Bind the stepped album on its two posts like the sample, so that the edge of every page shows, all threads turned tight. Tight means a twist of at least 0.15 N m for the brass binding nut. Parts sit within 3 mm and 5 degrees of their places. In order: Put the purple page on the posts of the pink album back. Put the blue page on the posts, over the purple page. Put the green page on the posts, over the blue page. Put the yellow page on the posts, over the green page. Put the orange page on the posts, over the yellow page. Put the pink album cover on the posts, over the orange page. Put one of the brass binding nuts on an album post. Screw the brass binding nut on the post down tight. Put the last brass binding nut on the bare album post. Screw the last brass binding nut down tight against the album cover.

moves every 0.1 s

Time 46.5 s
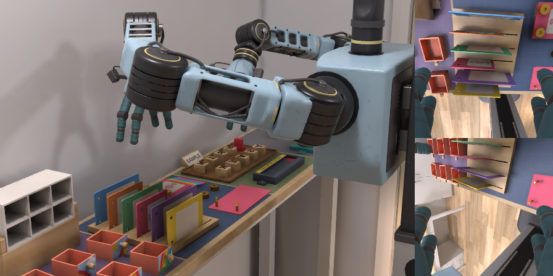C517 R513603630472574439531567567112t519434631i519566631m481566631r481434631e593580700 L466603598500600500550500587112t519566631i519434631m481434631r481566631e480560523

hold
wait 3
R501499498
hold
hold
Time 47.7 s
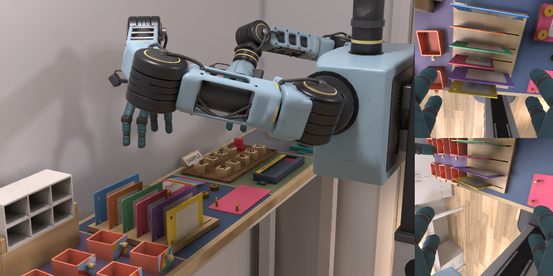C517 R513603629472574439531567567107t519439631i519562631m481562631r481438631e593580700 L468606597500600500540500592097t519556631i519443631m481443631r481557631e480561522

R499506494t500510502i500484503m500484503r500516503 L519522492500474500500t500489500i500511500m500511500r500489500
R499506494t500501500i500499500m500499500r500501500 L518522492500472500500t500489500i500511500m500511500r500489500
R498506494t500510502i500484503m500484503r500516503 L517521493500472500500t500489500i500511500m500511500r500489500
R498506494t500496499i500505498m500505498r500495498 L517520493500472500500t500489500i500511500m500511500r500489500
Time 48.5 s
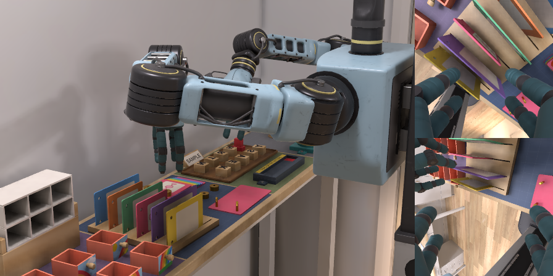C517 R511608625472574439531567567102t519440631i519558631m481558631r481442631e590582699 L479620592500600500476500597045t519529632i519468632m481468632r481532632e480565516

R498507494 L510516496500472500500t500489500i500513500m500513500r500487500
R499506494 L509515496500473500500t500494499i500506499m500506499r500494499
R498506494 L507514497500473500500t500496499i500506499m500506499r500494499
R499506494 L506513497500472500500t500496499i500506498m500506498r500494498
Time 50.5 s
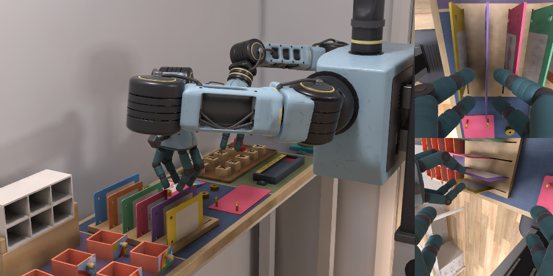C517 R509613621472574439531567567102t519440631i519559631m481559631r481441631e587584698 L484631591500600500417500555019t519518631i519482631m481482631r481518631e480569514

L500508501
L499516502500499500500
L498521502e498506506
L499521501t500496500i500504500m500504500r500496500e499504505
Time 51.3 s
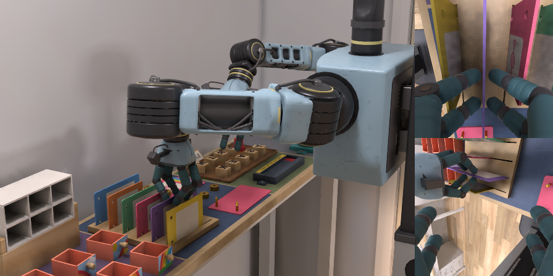C517 R509613621472574439531567567102t519440631i519559631m481559631r481441631e587584698 L483640591500600500416500555008t519513630i519489629m481489629r481511629e479572516

L501500500t500503501i500496502m500496502r500504502
Lt500500501i500502500m500502500r500498500
Lt500484493i500523488m500523488r500477488
Lt500473484i500538472m500538472r500462472
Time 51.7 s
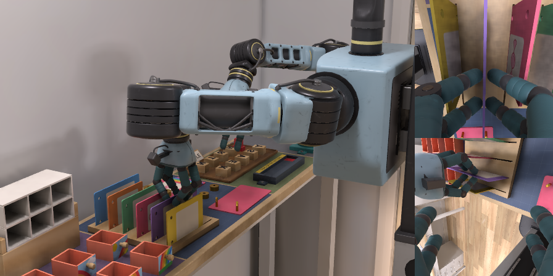C517 R509613621472574439531567567102t519440631i519559631m481559631r481441631e587584698 L483640591500600500416500555000t519508629i519494628m481494628r481508629e479572516

Lt500502501i500498501m500498501r500501500
Lt500491496i500515492m500516492r500483491
Lt500480489i500530478m500531478r500467477
Lt500473482i500538467m500538467r500460466
hold
Lt500475483
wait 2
L501487499
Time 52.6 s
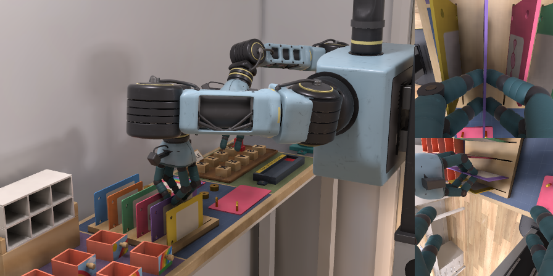C517 R509613621472574439531567567102t519440631i519559631m481559631r481441631e587584698 L483640591500600500416500555000t519507628i519495628m481495628r481506628e479572516

L501474500
L501456500
L501445501
L501439503499498499500
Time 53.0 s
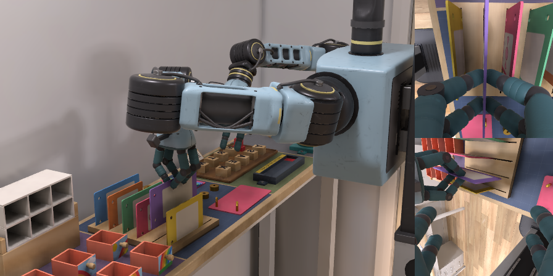C517 R509613621472574439531567567102t519440631i519559631m481559631r481441631e587584698 L483631591500600500416500555000t519507628i519495628m481495628r481506628e480567515

L502442505498494497500
L502456507496485493500
L502471507495477489500e500487516
L501483508494470486500
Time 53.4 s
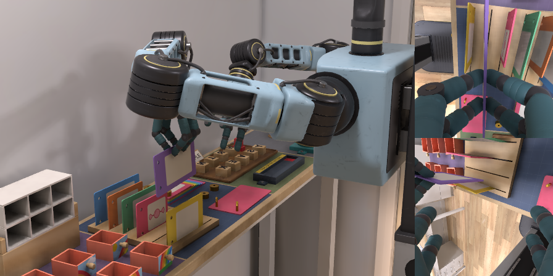C517 R509613621472574439531567567102t519440631i519559631m481559631r481441631e587584698 L483612594507600497409507542000t519507628i519495628m481495628r481506628e480561519

L501489508495468485500
L501493509497467484500
L502495509499467484500
L502498510500467484500
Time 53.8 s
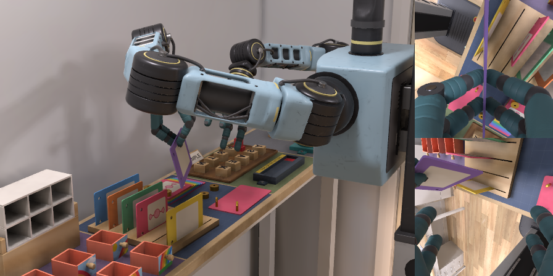C517 R509613621472574439531567567102t519440631i519559631m481559631r481441631e587584698 L484609596524597498403524509000t519507628i519495628m481495628r481506628e480561521

L502501512501467484500
L503504513503467484500
L503507514505467485500
L504509514507467486500
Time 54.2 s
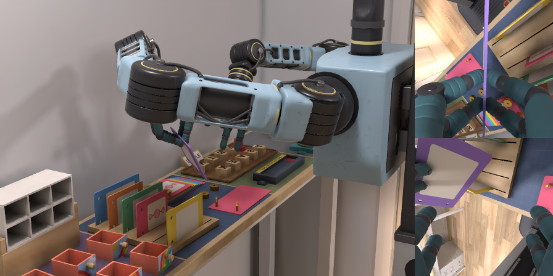C517 R509613621472574439531567567102t519440631i519559631m481559631r481441631e587584698 L485610602541590515416544468000t519507628i519495628m481495628r481506628e479565519

L504510514508467486500
L505511515509467487500
L505512515511467488500
L506513515512467489500
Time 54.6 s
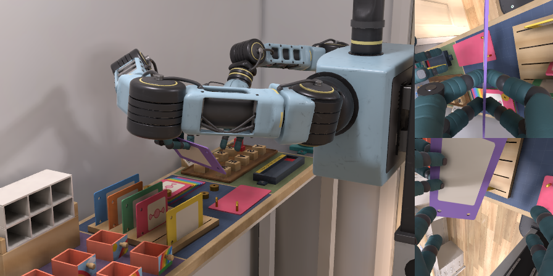C517 R509613621472574439531567567102t519440631i519559631m481559631r481441631e587584698 L486613608544580541442560445000t519507628i519495628m481495628r481506628e481570511

L506512514513468490500e509509473
L505509511512474493500e509506476
L504506507509480495500e507504483
L503503504506489498500
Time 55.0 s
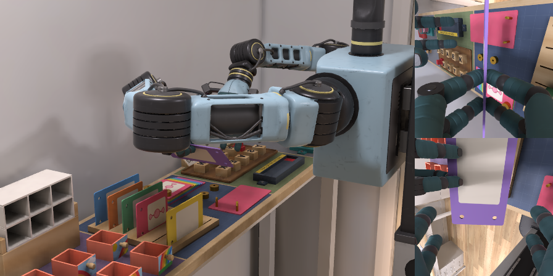C517 R509613621472574439531567567102t519440631i519559631m481559631r481441631e587584698 L487617613534569564468572439000t519507628i519495628m481495628r481506628e483573502

L502501501503495499500
L502500500
hold
hold
R498508491500501499500
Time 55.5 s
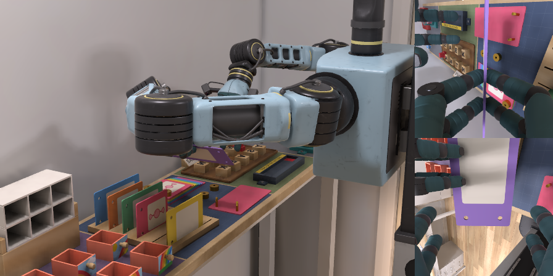C517 R509613621472574439531567567102t519440631i519559631m481559631r481441631e587584698 L488617613532567567472574439000t519507628i519495628m481495628r481506628e484573501

R496516484500502499500
R493522479
R493522480t500501500i500499500m500499500r500501500
R495517485t500505501i500493502m500493502r500507502 Lt500476484m500537466
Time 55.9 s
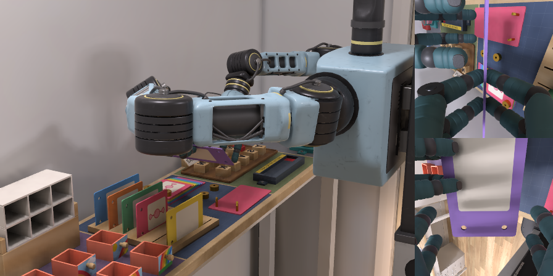C517 R507619615472575440533567567102t519441631i519559631m481559631r481441631e582587696 L488617613532567567472574439000t519507628i519495628m481495628r481506628e484573501

R497512490t500501500i500499500m500499500r500501500
Rt500506501i500491501m500491501r500509501
Rt500499499i500502499m500502499r500498499
R501500499t500506501i500492501m500492501r500507501
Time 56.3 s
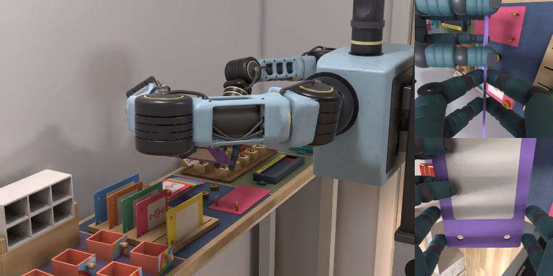C517 R506623613471575440533567567092t519445632i519553632m481553632r481447632e580588695 L488617613532567567472574439000t519507628i519495628m481495628r481506628e484573501

Rt500503499i500498499m500498499r500502499
hold
Rt500498499i500502499m500502499r500498499
Rt500504501i500492501m500492501r500508501
Rt500511502i500483502m500483502r500517502
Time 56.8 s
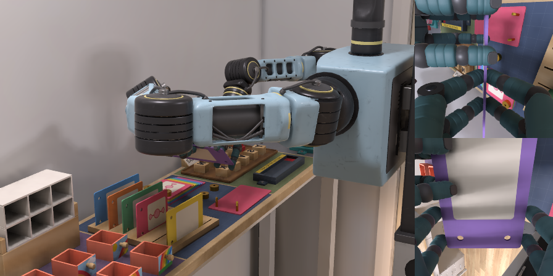C517 R506623613471575440533567567088t519447631i519552631m481552631r481448631e580588695 L488617613532567567472574439000t519507628i519495628m481495628r481506628e484573501

Rt500515501i500477501m500477501r500523501
hold
Rm500478500
Ri500478500
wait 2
Lt500487493i500521487m500522486r500477486
Lt500499500i500499500m500500501r500501500
Lt500502500i500498500m500498500r500502500
Lt500504500i500496500m500496500r500504500
Lt500504500i500497500m500496500r500503500
Lt500503500m500497500
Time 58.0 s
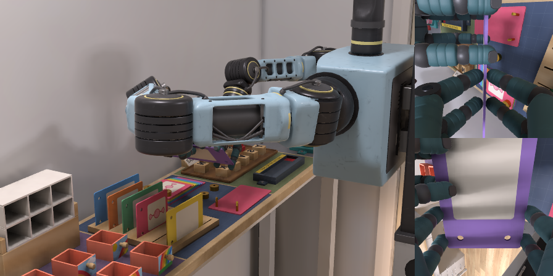C517 R506623613471574440533567567084t519450631i519550632m481550632r481450632e580588695 L488617613532567567472574439005t519512629i519491629m481490629r481511629e484573501

Lt500503501i500495501m500495501r500504501
Lt500504501i500494501m500494501r500505501
L500497497t500504502i500494502
L498493493t500503501i500495501m500496501r500504501
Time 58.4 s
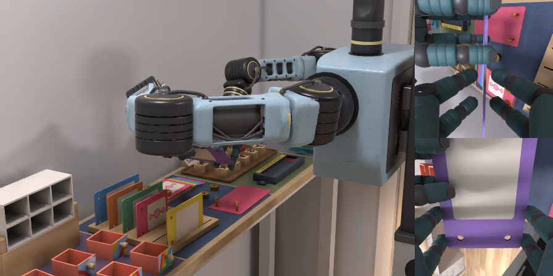C517 R506623613471574440533567567084t519450631i519550632m481550632r481450632e580588695 L488617613532567567472574439015t519516630i519485630m481485630r481515630e484573501

R503500502501503499500 L494490490499502501500t500502501i500497501m500497501
R505499507503508498500 L491489490498505501500i500498501r500502501
R508500513506515496500 L487491492495512503500
R510501518509523495500 L484494496491521506500t500501500
